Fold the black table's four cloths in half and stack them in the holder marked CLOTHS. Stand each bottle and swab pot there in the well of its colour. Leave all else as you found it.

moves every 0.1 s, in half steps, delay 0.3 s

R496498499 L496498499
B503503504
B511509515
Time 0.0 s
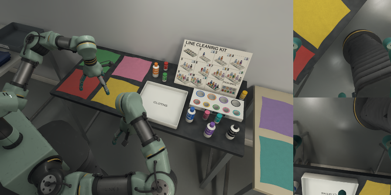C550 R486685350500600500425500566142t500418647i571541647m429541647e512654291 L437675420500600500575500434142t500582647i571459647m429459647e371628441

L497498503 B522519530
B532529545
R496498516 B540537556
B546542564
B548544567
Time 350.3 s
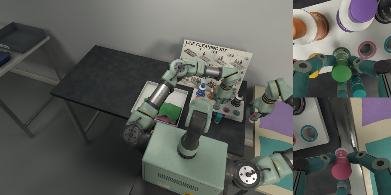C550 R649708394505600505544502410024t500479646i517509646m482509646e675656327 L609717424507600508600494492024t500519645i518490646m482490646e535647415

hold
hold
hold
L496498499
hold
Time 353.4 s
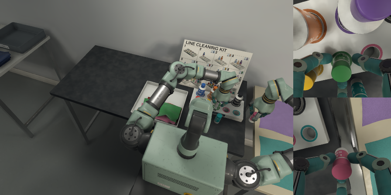C550 R649708394505600505544502410024t500479645i517509645m482509646e675656327 L609723424507599508600494492041t500528646i525486646m475486646e536651416

L496490499
L496476499
L496460499
L494450498
L490444498
L484442498
L475442497501496498500
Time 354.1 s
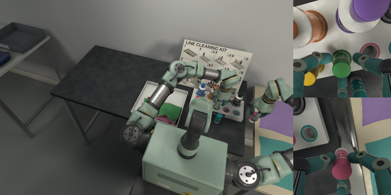C550 R649708394505600505544502410024t500479645i517509646m482509646e675656327 L609720424507599508599494492042t500529647i525486646m475486647e536649416

L466442493501490498500
L456444492503486497500
L445446492505484498500
L434450494505482498500
L426454497503482499500
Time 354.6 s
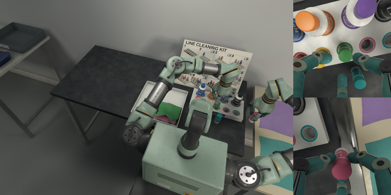C550 R649708394505600505544502410024t500479645i517509646m482509646e675656327 L606709424507599508600493495042t500529647i525486646m475486647e532642416

L420460502500482500500
L414464506500482500500
R496496500500502500500 L410468511497482501500
R490498505 L407470514497482501500
R486498509 L404470515497482501500
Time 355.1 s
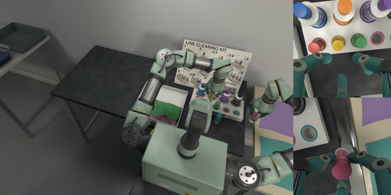C550 R649708394505600505544502410024t500479645i517509646m482510646e675656327 L593700424507599511599492506042t500529647i525486646m475486647e520634418

R482498514 L402472516497482501500
R478496517 L402470516499484502500
R476496519 L400472515497482501500
R475496520500502500500 L400470515499482502500
R472498522 L400470515497482501500
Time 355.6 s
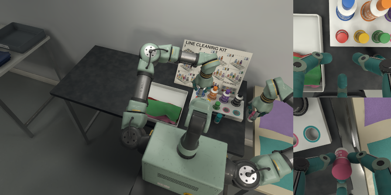C550 R647708396505600505543502410024t500479645i517509646m482510646e674656329 L575695427506599511598492518042t500529647i525486646m475486647e503629420

R471498525 L399470517497482501500
R471498525500502500500 L399472517497482501500
R470498527t499515493i489492494m514488492 L399474519497482501500
R468498526500502500500 L399478519497482501500e417492483
R468498526 L400480520497484501500
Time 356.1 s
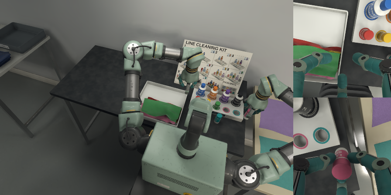C550 R642708400505600505542502409024t500479645i517509646m482510646e673655335 L556690430504599510595493530042t500529647i525486646m475486647e485626420

R468498528500502500500 L402482520497484501500
R468498528 L403484519499484502500
R468498528500502500500 L405484519499484502500
R468498528 L407484520499484502500
R468498528500502500500 L409486521497486501500
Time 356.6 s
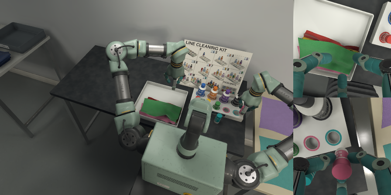C550 R637709406505600504541502409024t500479645i517509646m482509646e670655342 L537686434502600509591494541042t500529647i525486646m475486647e468624417

R468500526500502500500 L411486520498486499500
R470502527 L416488519498486499500
R471502525 L418486518500486500500
R474504524501502498500 L423488516499486502500
R474506522 L426488514499488502500
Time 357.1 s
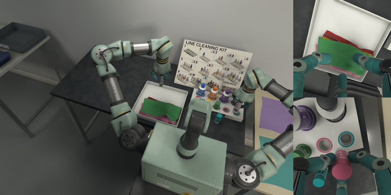C550 R631709411505600504540502408024t500479645i517509646m482509646e666654349 L520683438501600508586495550042t500529647i525486646m475486647e453626413

R477508521 L430488514499488502500
R480508518 L433488513497490501500
R481508516 L437488512499490502500
R485508511 L442490512500490500500
R488512508 L449490510500492500500
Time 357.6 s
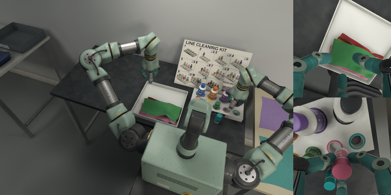C550 R626710416506600504539501408024t500479645i517509646m482509646e662655355 L505681442501600508582495557042t500529647i525486646m475486647e441628408

R492510503 L459492508500492500500
hold
R499502497
hold
hold
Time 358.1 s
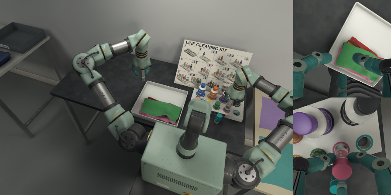C550 R623713419506600504539501408024t500479645i517509646m482509646e660656359 L494680444500600507578495562042t500529647i525486646m475486647e435630404

hold
R501498498
hold
hold
L503498497
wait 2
L501496496
L501496496
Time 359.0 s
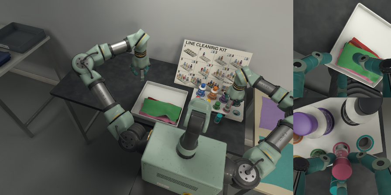C550 R623713419506600504539501408024t500479645i517509646m482509646e660656359 L493680445500600507578496563042t500529647i525486646m475486647e434630403

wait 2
R501500498
R501504498
R501510498
R501512498
R501512498
R501510498502502501500
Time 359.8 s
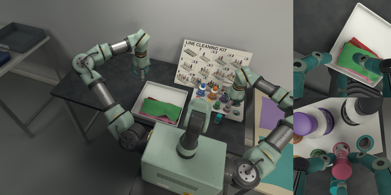C550 R623713419506600504539502408024t500479645i517509646m482509646e660657359 L494680444500600507578496563042t500529647i525486646m475486647e434630404

hold
R501502498
R501500498
hold
hold
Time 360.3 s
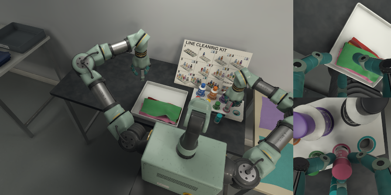C550 R623716419505600504538502408024t500479645i517509646m482509646e661658359 L494680444500600507578496563042t500529647i525486646m475486647e434630404

hold
hold
R503498497t499515493i489493495
hold
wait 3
R499500497
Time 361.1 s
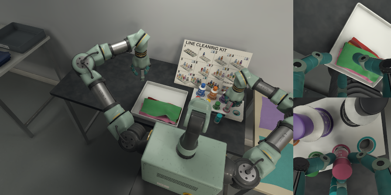C550 R624716419505600505538502408024t500480645i517509646m482509646e661659358 L494680444500600507578496563042t500529647i525486646m475486647e434630404

R499502497
R499506497499500497500
R499506497
R498506499
R498506499
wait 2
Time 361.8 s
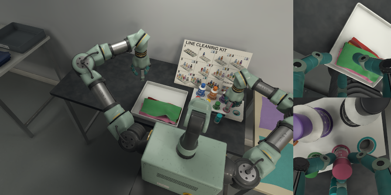C550 R624717419506600504538502408024t500480645i517509646m482509646e661659359 L494680444500600507578496563042t500529647i525486646m475486647e434630404

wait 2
R499500497
R499504497
R501510498
R501514498
R501516496
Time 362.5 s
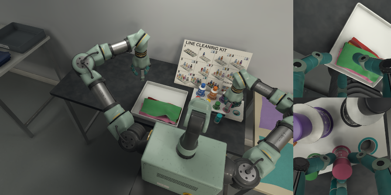C550 R623718419507600504538501408024t500480645i517509646m482509646e660660359 L494680444500600507578496563042t500529647i525486646m475486647e434630404

R501514496
R501514496
R499510497
R499506497
R499502497
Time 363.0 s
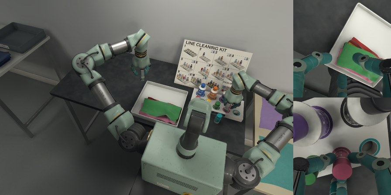C550 R623721419507600504538501408024t500480645i517509646m482509646e661661359 L494680444500600507578496563042t500529647i525486646m475486647e434630404

hold
hold
R501498498
Rt499515493i489492494
Rt499511495i491494496m510491495
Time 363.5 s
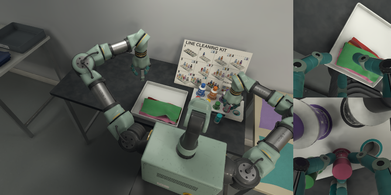C550 R623723419506600504538501408024t500480645i517509646m482510646e661662360 L494680444500600507578496563042t500529647i525486646m475486647e434630404

Rt500504499i497498499m504497499
Rt500499500i501500500m499500500
Rt500498500i502501500m498501500
Rt500497500i503502500m497501500
Rt500496500i504502500m497502500
Rt500492500i507504500m493504500
Rt500494500
Rt500496501m496503500
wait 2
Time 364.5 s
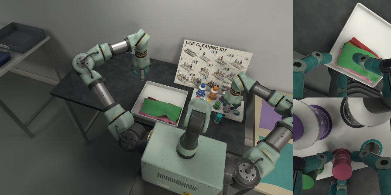C550 R623723419506600504538501408038t500472646i523513646m476513647e661662360 L494680444500600507578496563042t500529647i525486646m475486647e434630404

Ri500501500
R501496498
R501490498
R501482498
R499474497
R499470497
R499466497
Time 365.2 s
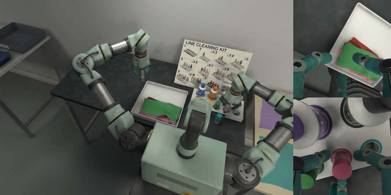C550 R623723419507600504538501408044t500470647i526515646m474515647e661662360 L494680444500600507578496563042t500529647i525486646m475486647e434630404

R500464496
R500462496
R498462495
R492466488
R484472481501498503500
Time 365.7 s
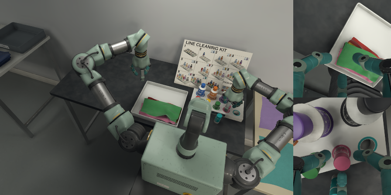C550 R623717419506600504538501408044t500470647i526515646m474515647e660659359 L494680444500600507578496563042t500529647i525486646m475486647e434630404

R477478472
R472484468503500503500
R469486464503500503500
R467488464502500505500
R465490463502500505500
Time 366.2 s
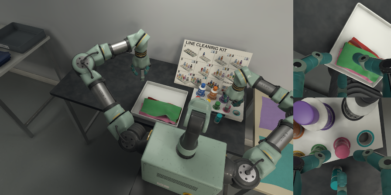C550 R621712416506600504539502408044t500470647i526515646m474515647e660656358 L494680444500600507578496563042t500529647i525486646m475486647e434630404

R465494463
R465498463
R464504465
R464506465
R465508467
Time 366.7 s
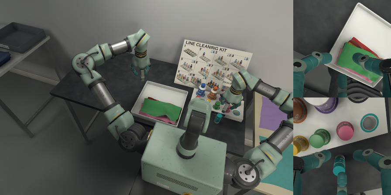C550 R614710410503600506539505408044t500470647i526515646m474515647e662656356 L494680444500600507578496563042t500529647i525486646m475486647e434630404

R472512472
R478520479
R488528487
R495534492
R500536496
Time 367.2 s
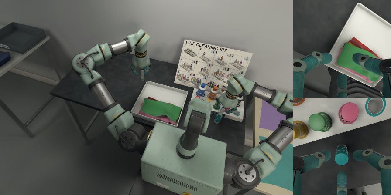C550 R608712404503600506539505408044t500470647i526515646m474515647e661657357 L494680444500600507578496563042t500529647i525486646m475486647e434630404

R500536496
R501534498e502532505
R501532498
R501528498
R501524498
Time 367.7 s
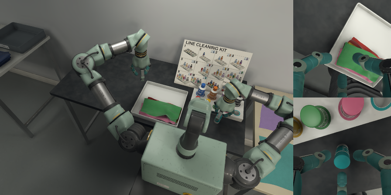C550 R606719403503600506539505408044t500470647i526515646m474515647e662661358 L494680444500600507578496563042t500529647i525486646m475486647e434630404

R501516498
hold
hold
hold
hold
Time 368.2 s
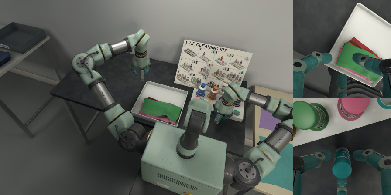C550 R606724403503600506539505408044t500470647i526515646m474515647e662665359 L494680444500600507578496563042t500529647i525486646m475486647e434630404

Rt500509500i494496500m508496500
R500498496t500513500i490494500m511494500
hold
Ri496498500m505497499
Rt500504498i497498498m505497497
Rt500511494i487493493m514492492
Rt500518491i479488488m522487487
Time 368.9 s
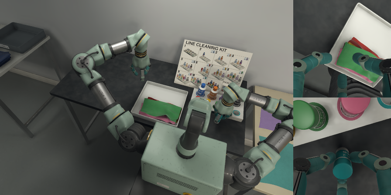C550 R606724403503600506539505408027t500480647i519511647m481511647e662666359 L494680444500600507578496563042t500529647i525486646m475486647e434630404

Rt500519490i476486486m524486485
hold
hold
hold
Rt500513494i484491492m517490491
